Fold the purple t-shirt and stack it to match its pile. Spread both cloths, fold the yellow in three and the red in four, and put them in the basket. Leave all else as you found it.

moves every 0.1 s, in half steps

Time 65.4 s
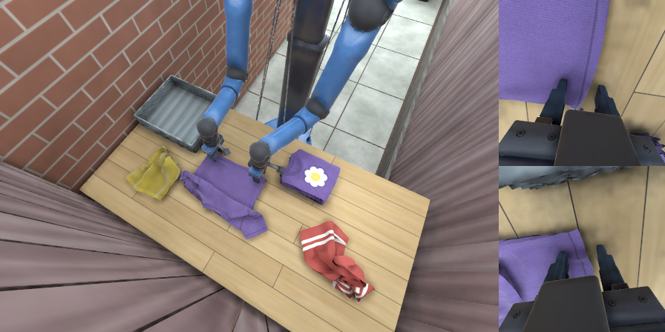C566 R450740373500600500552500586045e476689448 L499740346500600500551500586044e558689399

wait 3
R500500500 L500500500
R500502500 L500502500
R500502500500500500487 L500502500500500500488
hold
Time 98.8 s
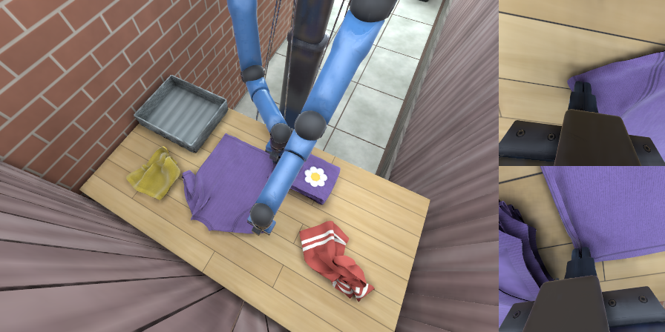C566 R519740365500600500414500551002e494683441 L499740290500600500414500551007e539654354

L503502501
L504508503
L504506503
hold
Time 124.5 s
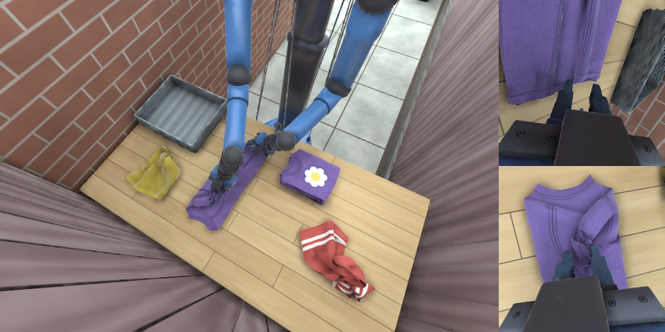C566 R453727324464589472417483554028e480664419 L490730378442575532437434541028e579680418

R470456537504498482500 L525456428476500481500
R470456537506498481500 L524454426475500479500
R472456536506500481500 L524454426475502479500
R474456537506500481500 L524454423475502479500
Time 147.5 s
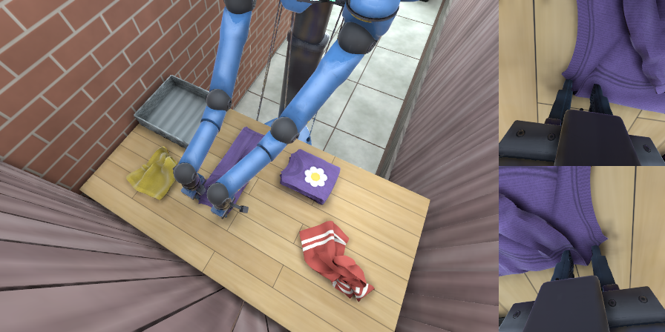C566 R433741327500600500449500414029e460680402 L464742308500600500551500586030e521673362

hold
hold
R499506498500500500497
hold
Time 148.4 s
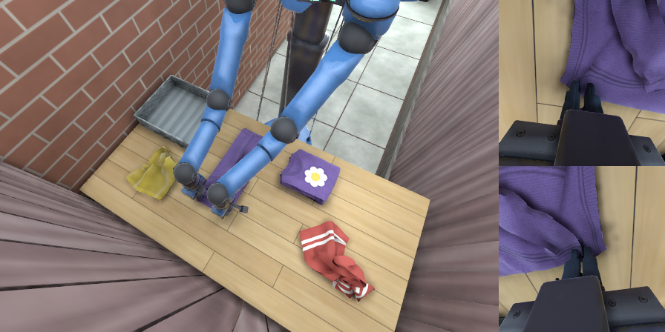C566 R434741327500600500449500414008e460679402 L464742308500600500551500586011e521673362

hold
hold
L500508500
hold
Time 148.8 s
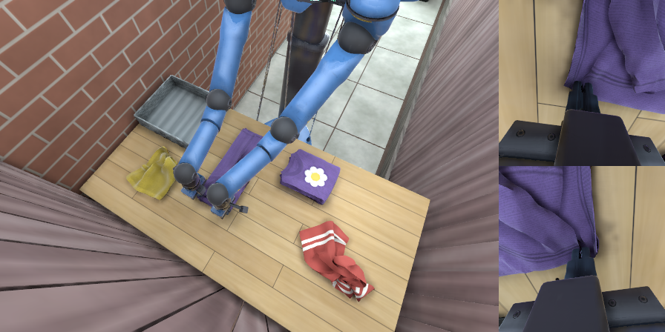C566 R434741327500600500449500414002e460680402 L463741308500600500551500586004e521673362

R497506499500500500490
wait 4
R499504498
hold
R499506498 L500510500
hold
L500508500
hold
hold
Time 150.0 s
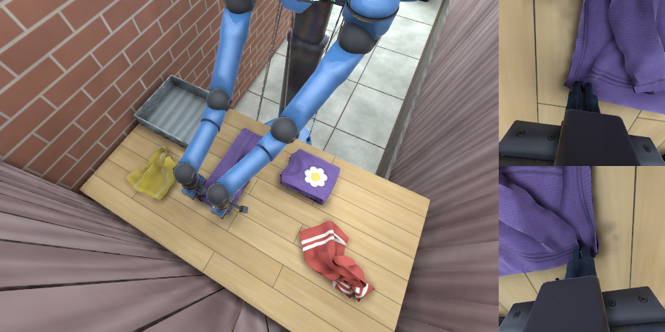C566 R434741327500600500449500414002e460679402 L463741308500600500551500586004e521673362

hold
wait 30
R502486504495500503500 L503488505496500502500
R504464507491500505500 L507466508491500505500
R506450511489500506500 L508452511489500506500
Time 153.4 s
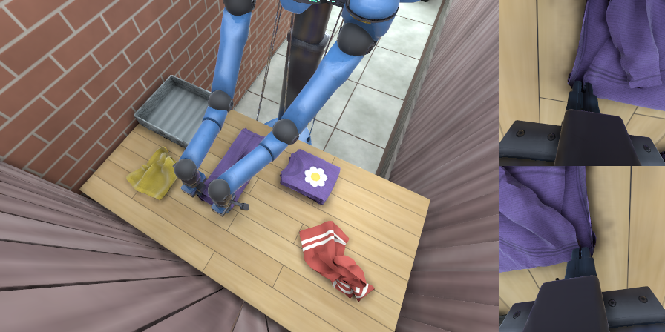C566 R434736328498600496449495414002e461684405 L464737308498600496551505586004e523679365

R509446513489500506500 L509446516490502507500
R514448522486500508500 L514448522489502508500
R518450529485500510500 L520450528484500509500
R522452532485500510500 L522452532482498509500
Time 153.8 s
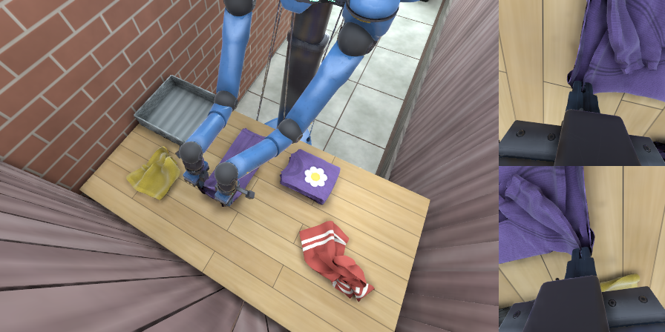C566 R437725333491598485450483415002e465692413 L467725314491599485550517585004e529689372

R522452532482500509500 L521452534482500509500
R522452532482500509500 L521450534484500509500
R522454532485500510500 L522452532484500509500
R523464533487500509500 L523464533484500509500
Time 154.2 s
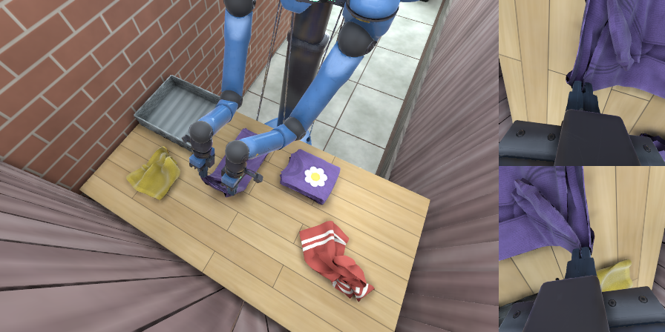C566 R442715340484595473452468418002e470699421 L472715321484595473549532582004e535697380

R523474538486500508500 L523474538486500508500
R523478538486500508500 L524478540488500507500
R523478538486500508500 L524478540486500508500
R523478538486500508500 L523478538486500508500
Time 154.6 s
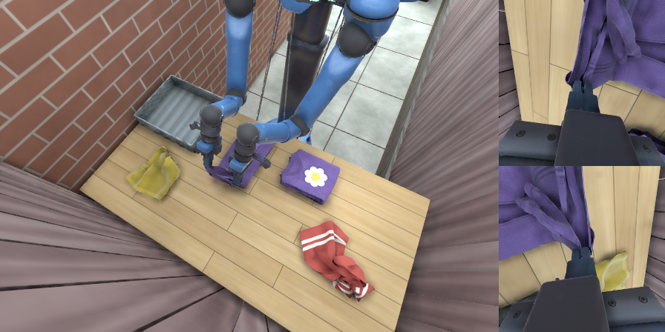C566 R447710348478590463454457422002e474705430 L477710330478590463546543577004e541704388

R524478537487500509500 L524478537486500508500
R524478537487500509500 L525478539488500507500
R522478536488500507500 L523480535488500507500
R512486523493500504500 L512488523
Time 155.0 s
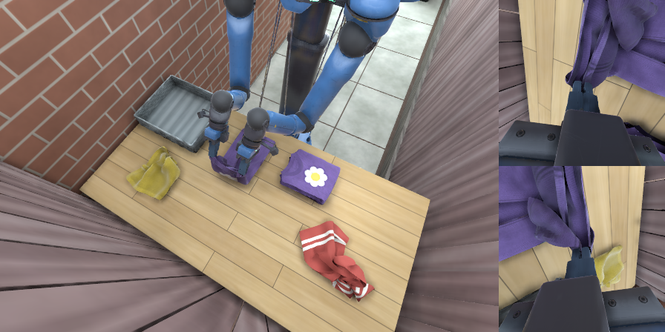C566 R452705356473585454457447427002e478709440 L483705337473585455544553573004e548708396

L504496507
L499500498500500500500
hold
hold
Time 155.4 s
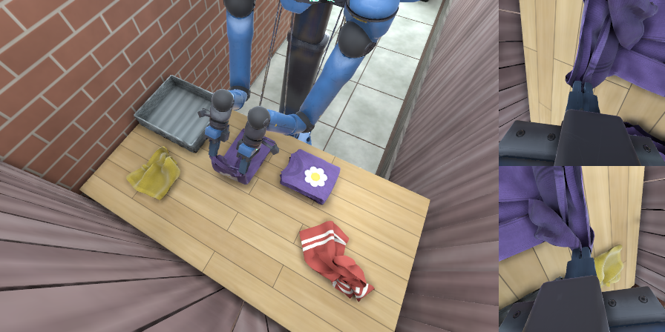C566 R452705356473585454457447427002e478710440 L482705337473585455544553573004e548709397

hold
hold
R503500501 L499498503
R502500499
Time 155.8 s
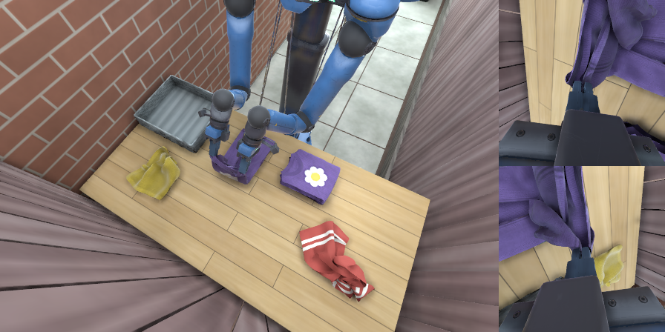C566 R453705356473585454457447427002e479710441 L482705338473585455544553573004e548709397

L500500500
hold
hold
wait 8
B497500500
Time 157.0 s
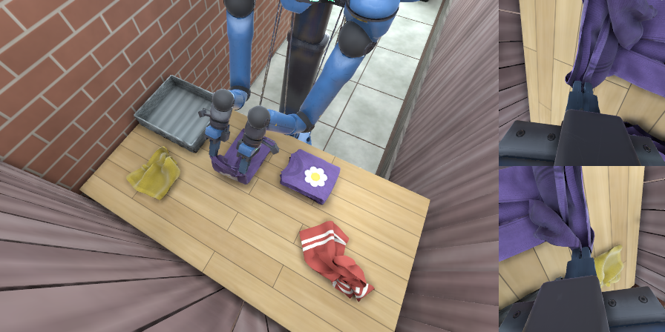C566 R453705356473585454457447427002e479710440 L483705338473585455544553573004e548709397

B487500500
B471500501
B457500501
B449500501
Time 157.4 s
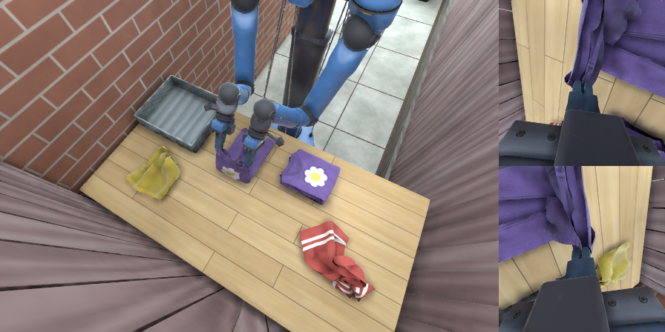C566 R459705367473585455457448427002e484710450 L489706349473585455544552573004e554709406

B449500501
R501498502498500501500 B457500501
B471500501
B489500500
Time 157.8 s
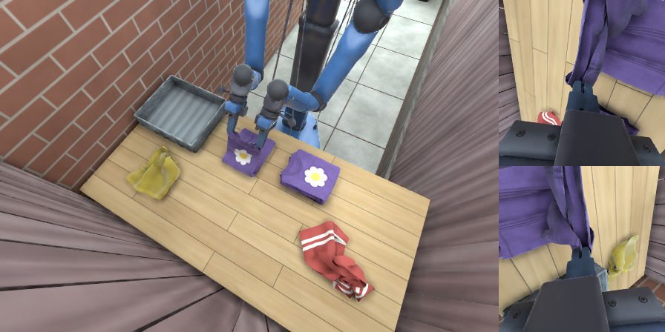C566 R470704384473584453458446427002e494710466 L500704365473584454543553573004e564709423

hold
hold
hold
R503496505
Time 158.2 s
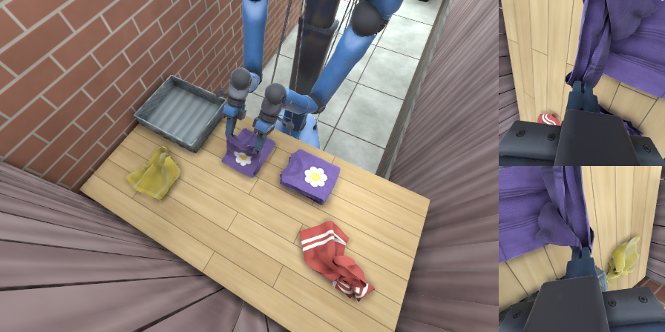C566 R468705381473585454457447427002e494710466 L498706362473585455544553573004e564709422

hold
hold
hold
hold
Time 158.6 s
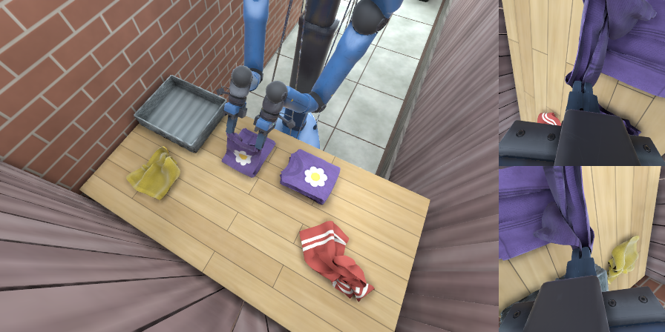C566 R468705382473585454457447427002e494710466 L498705363473585454543553573004e564709423

hold
hold
hold
R509506518495500503500 L511506517495500503500
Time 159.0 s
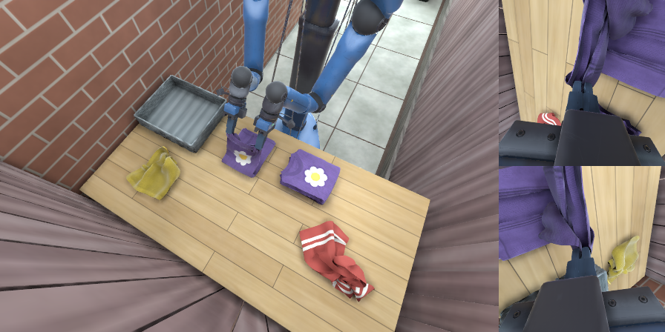C566 R468705382473585454457447427002e494710466 L498705363473585455543553573004e564709423

R519516531491500505500 L519516531491500505500
R522520536489500506500 L524518540489500506500
R522518536489500506500 L525516539488500507500
R522520536490502507500 L524518537489500508500
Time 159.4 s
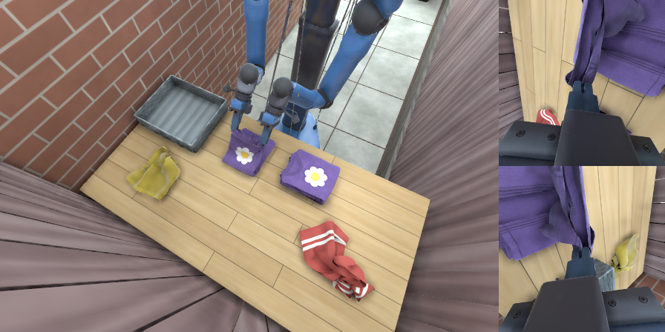C566 R473709390469579447460439432002e497714480 L504709372469579447541561568004e575713431

R521520534490500507500 L522522536490500507500
R518524529489500506500 L519524531491500505500
R516528525489500506500 L516526525491500505500
R515528524489500506500 L515528524489500506500
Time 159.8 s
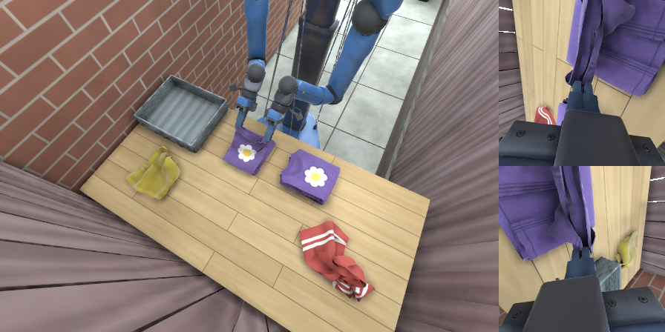C566 R477715396465574442463432437002e499715496 L508715378465574442537568563004e588715439

R514528522489500506500 L517528523489500506500
R514528522489500506500 L517528523489500506500
R514528522489500506500 L515528524489500506500
R514526522489500506500 L515528524492500507500
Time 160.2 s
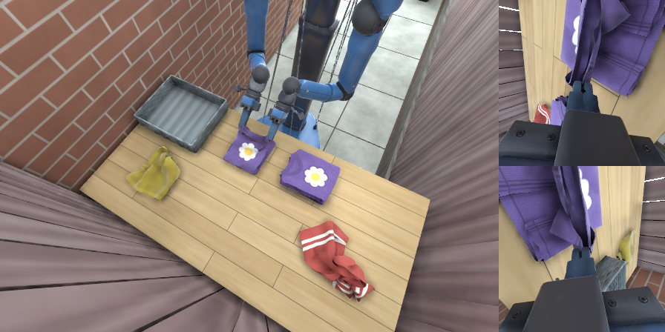C566 R480720401462568437465427442002e498714510 L511720383463568437535573558004e601714444

R514528522489500506500 L515528524492500507500
R512532518489500506500 L513530520489500506500
R509534516489498506500 L510534515489500506500
R508534514489498506500 L508536511489500506500
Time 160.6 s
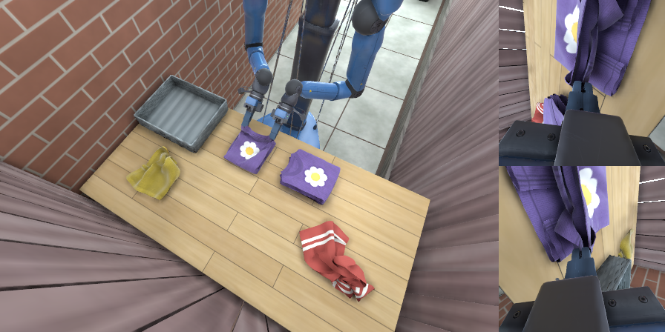C566 R483728405460560431469420448002e496711521 L514728387459560432531580552004e612712446

R508534511490500507500 L508534511489500506500
R508536511490500507500 L509534513489500506500
R508532511489500506500 L509534513489500506500
R505520509 L505520509
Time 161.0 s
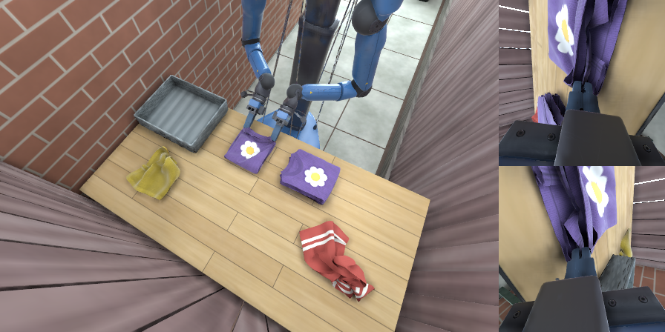C566 R485735407457553427473415454002e492709528 L516735390457553427527585546004e620711445

L502506504
hold
hold
hold
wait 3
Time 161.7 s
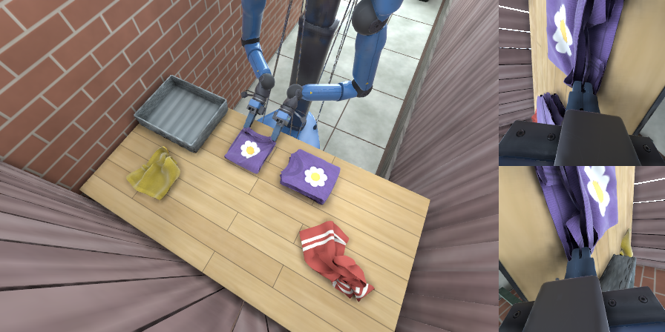C566 R485736408457553427473415454002e491709528 L516735390457553427527585546004e620710445

R499504507 L506504506
R501508515500500500520 L510508510500500500518
R502504512 L509506509
hold
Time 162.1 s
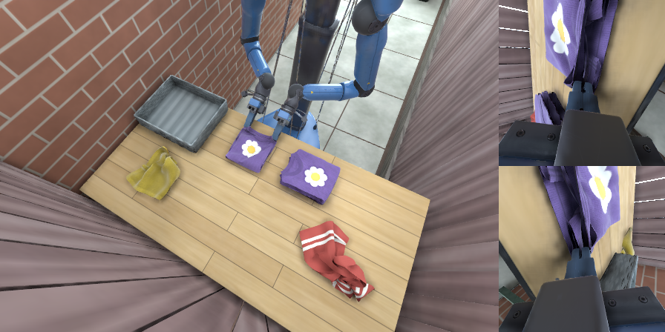C566 R485737410457553427473415454002e490708530 L517737392457553427527585546004e622710445

R501498502 L501498502
R501498502
R501496502 L501496502
R502496504 L502496504
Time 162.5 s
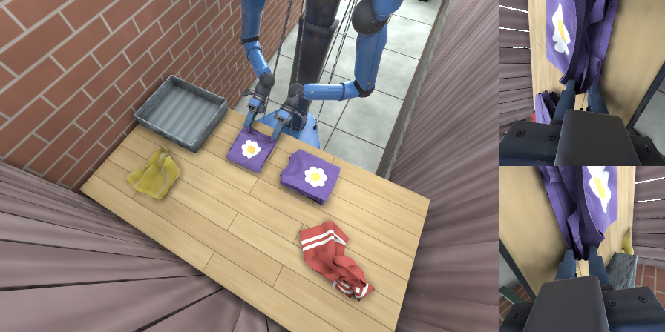C566 R485736410457553427473415454022e490708530 L518736392457553427527585546022e622710445

R506492511502500499500 L506492511502500499500
R510486519505500497500 L512486518505500497500
R512484523507500496500 L515484524505500497500
R513480520507500496500 L511482521507500496500
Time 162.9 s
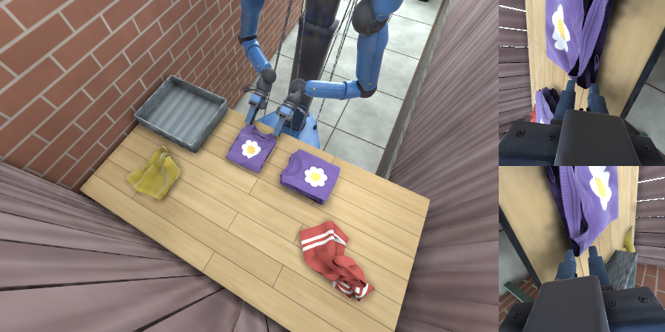C566 R487733414458557429471418451022e488707532 L520733396458556429529583548022e624709443

R505468509516502491500 L503466505516500491500
R495452496525502484500 L495450491525500484500
R493444488529500482500 L490444485529500482500
R495448487528500485500 L490448485528500485500
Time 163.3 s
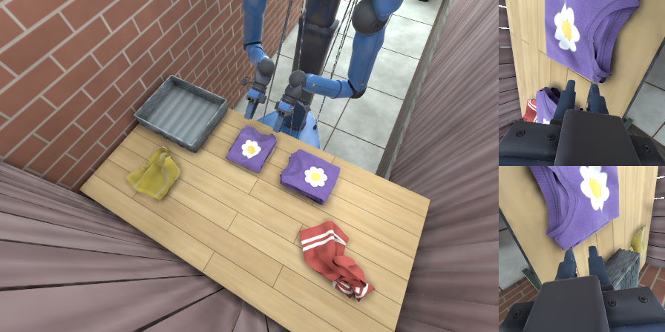C566 R487723414465573441463431438022e494711523 L519723395465573441537569562022e614712445

R496468493518500491500 L495468491518500491500
L499488498
hold
L501498502
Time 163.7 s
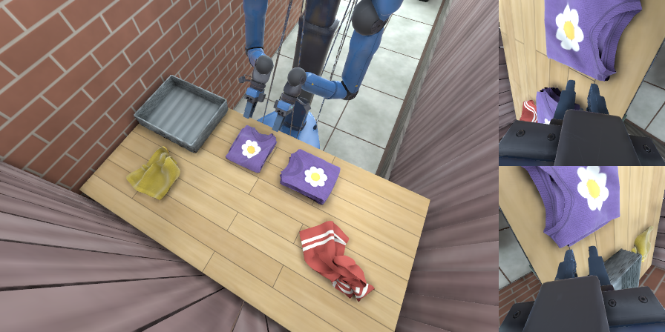C566 R487720413467577445461436434022e497713515 L519720394467577445539564566022e606714444

R500500500
hold
L499502498
R499500498 L499502498
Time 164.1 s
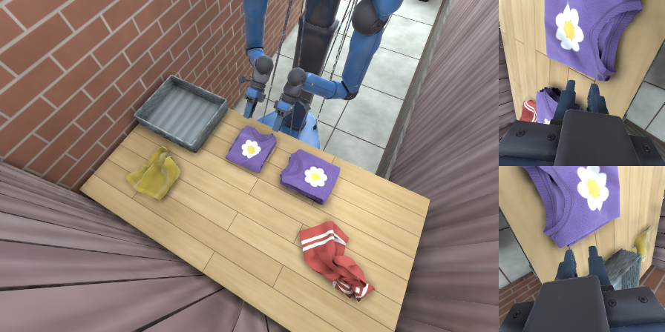C566 R487720413467577445461436434022e497713515 L519720394467577445539564566022e606714445

hold
hold
B499500500
B491500500
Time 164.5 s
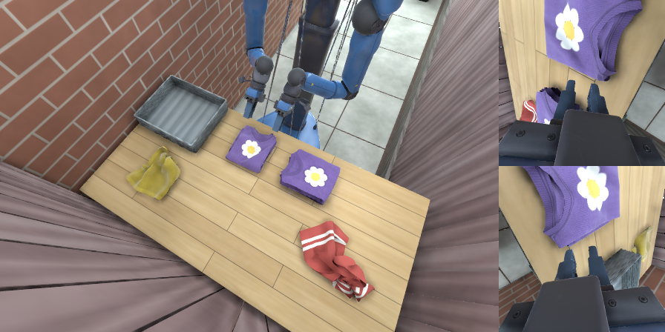C566 R487720413467577445461436434022e497713515 L519720394467577445539564566022e606714445

B477500500
B462500500
B451500500
B444500500
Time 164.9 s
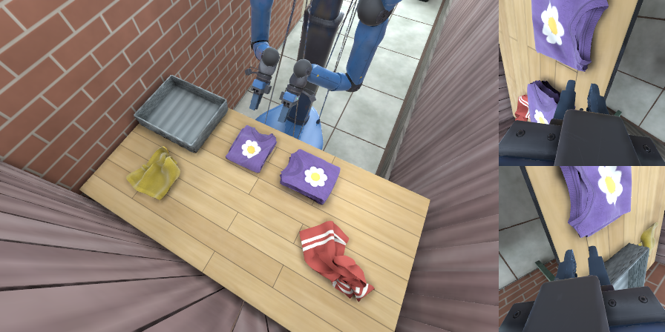C566 R496720428467577445461436434022e504713528 L528720409467577445539564566022e613714457

B444500500
L499500498 B451500500
B462500500
B476500500
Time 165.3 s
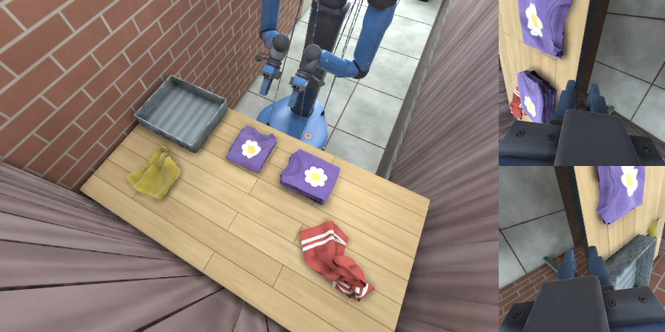C566 R506720445467576444461435435022e515713547 L538720426467576444539565565022e625714476

B490500500
hold
hold
hold
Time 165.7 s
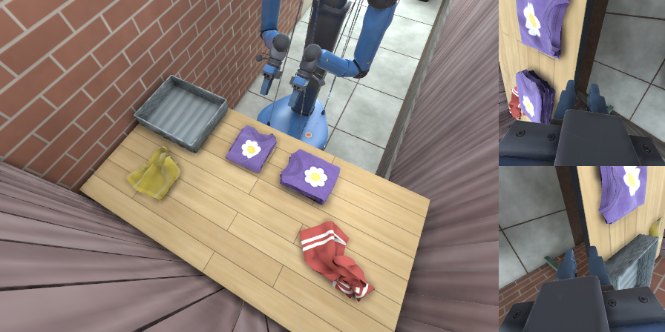C566 R506720446467577445461436434022e517713549 L538720427467577445539564566022e626714478

hold
hold
hold
hold
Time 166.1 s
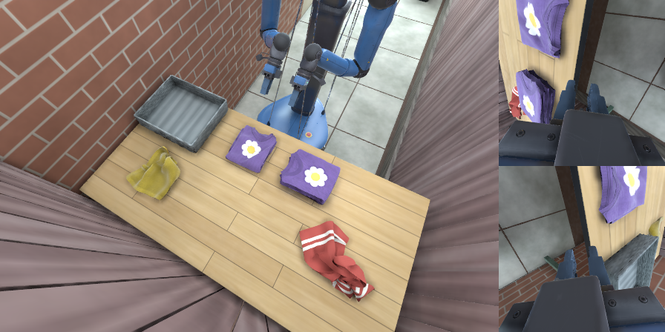C566 R507720447467576445461436434022e517713549 L539720428467576445539565566022e626714478

hold
hold
R488502473507500496487 L484502475507500496487
R473504446516500491500 L468504449516500491500
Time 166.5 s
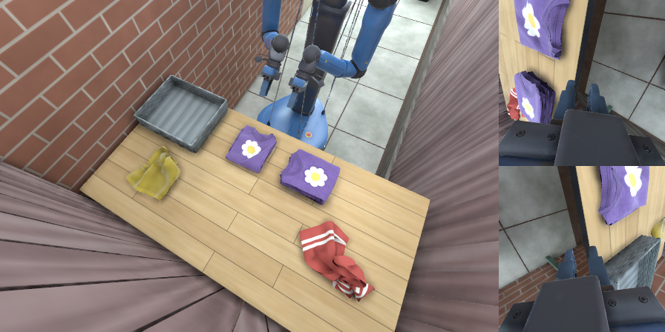C566 R505720443469579448460439432022e518714545 L537720424468579447540561568022e623714478

R466506432519500490500 L459506436518500488500
R465508430518500488500 L458508434518500488500
R466506432517500489500 L460506438518500491500
R469502437518500491500 L463502440518500491500
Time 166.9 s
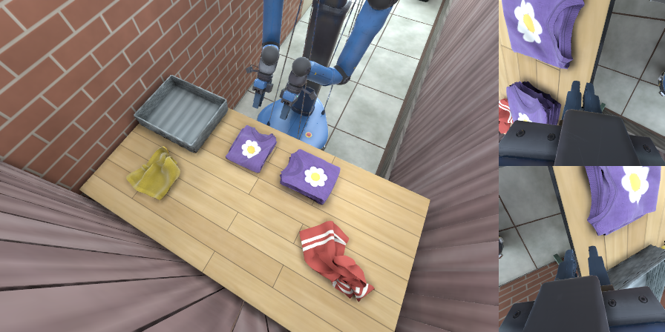C566 R497722428476588459455453424018e519715521 L527722410476588459545547576008e602714469

R469500439518500491500 L464500442518500491500
R469504437518500491500 L463504440517500489500
R469512439519500490500 L464512442518500488500
R471520445520500487500 L467520447521500489500
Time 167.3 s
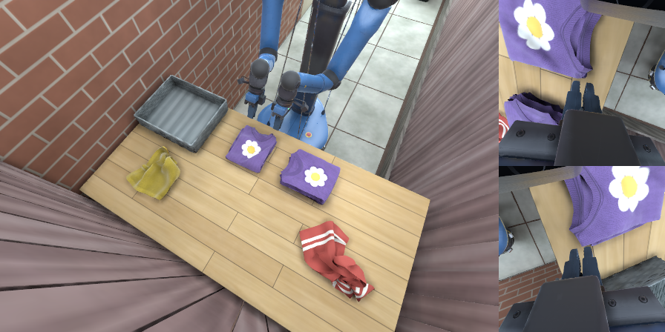C566 R490724414484595473452468418008e514710500 L519724397484595473549532581008e586709456

R472522447520500487500 L469522451521498489500
R472520449521500489500 L467520452521500489500
R472520449521500489500 L466520450521500489500
R476522452520500487500 L470520453520500487500
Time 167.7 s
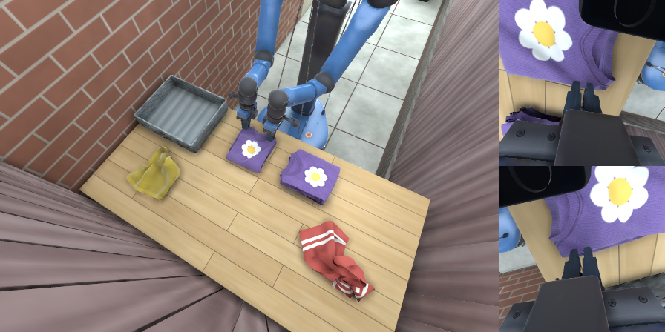C566 R484729403493599489449487415008e507701483 L512729386493599489550513585008e574700443

R484522470513500491500 L482522471514500492500
R494520489505500497500 L494522489505500497500
R500520500502500499500 L501520502502500499500
R501520502502500499500 L501518502
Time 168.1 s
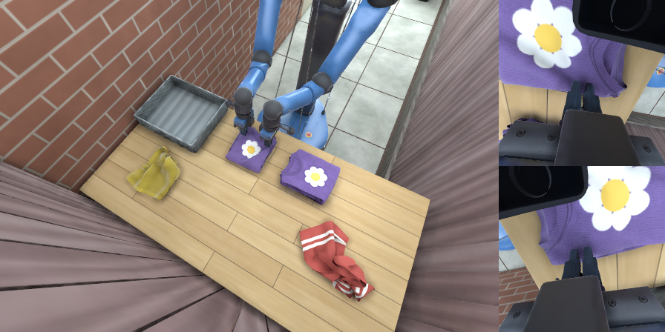C566 R482734400497600494449494414008e505697478 L510734384497600494551507586008e570696438

R500522500 L500522500502500499500
R499522498502500499500 L499522498
R499514498 L499514498502500499500
hold
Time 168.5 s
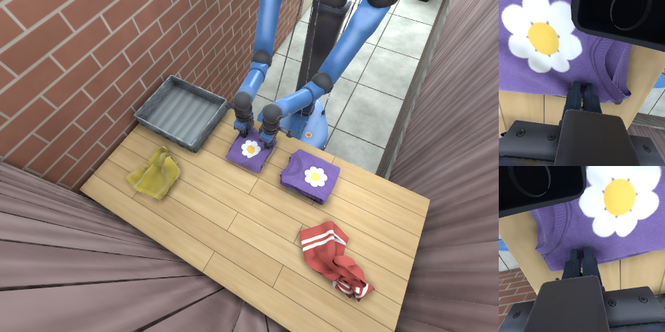C566 R482738400498600496449495414008e505697478 L510738383497600496551505586008e570696438

hold
hold
hold
hold
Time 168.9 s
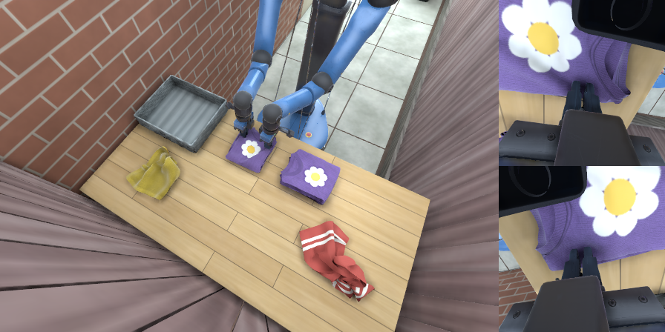C566 R482737400497600495449495414008e505697478 L510738383497600496551505586008e570696438

R501500502 L500498500
hold
hold
hold
R500502500 L500502500
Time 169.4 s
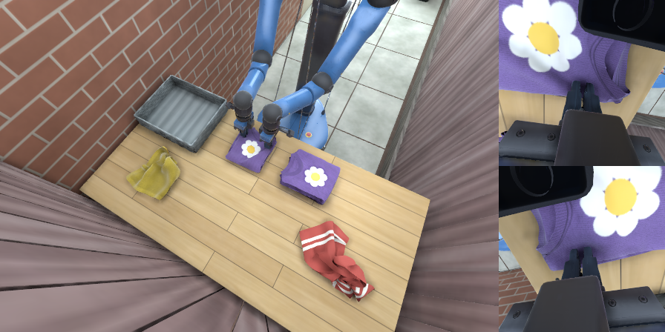C566 R482738400497600495449495414008e505697478 L510737383497600496551505586008e570696438

R500506500 L500508500
R500510500 L501510502
R500512500 L501510502
R500512500 L500510500
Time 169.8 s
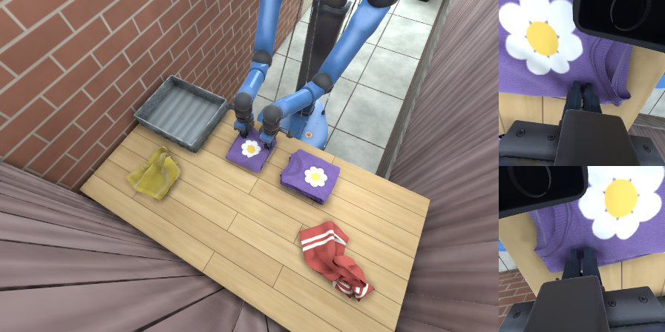C566 R482739400497600495449495414008e505697478 L510739383497600496551505586008e571696438

R499512503 L500512500
R499512503 L500512500
R500500500 L500500500
hold
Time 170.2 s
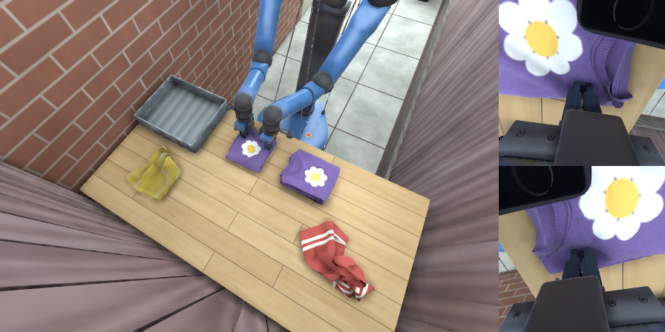C566 R482740400497600495449494414008e505697478 L510740384497600495551506586008e571696438

hold
hold
hold
hold
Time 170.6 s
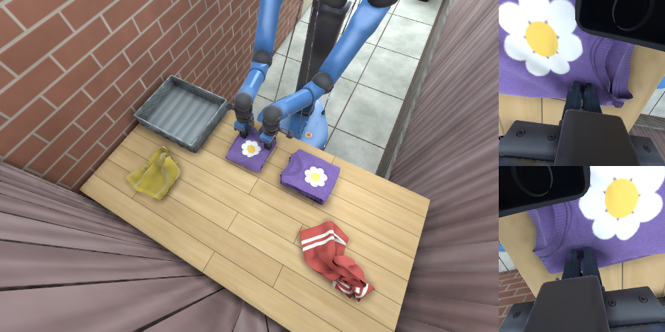C566 R482740400497600495449495414008e505698478 L510740383497600495551505586008e571696438

hold
hold
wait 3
R498502501 L498504501
hold
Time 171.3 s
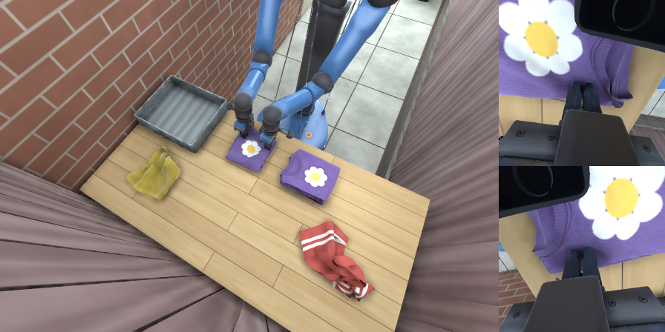C566 R482740400497600495449495414008e505697478 L510740383497600495551505586008e571696438

R501502506 L503504505
R509502516 L509504516
R513504525 L513504525
R515502528 L518504529
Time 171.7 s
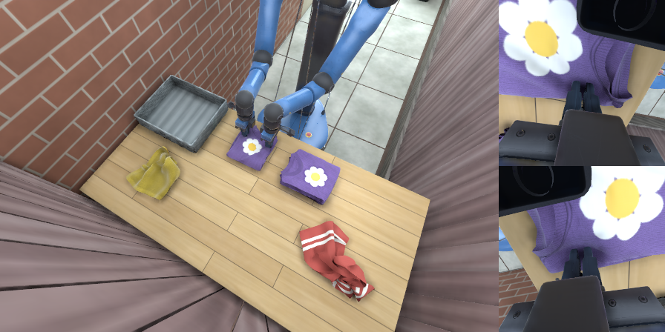C566 R484740403497600495449494414008e506699481 L511740386497600495551506586008e572698440

R518502529 L519504531
R518504529 L518506529
R517504527 L517506527
R515504528 L517504527
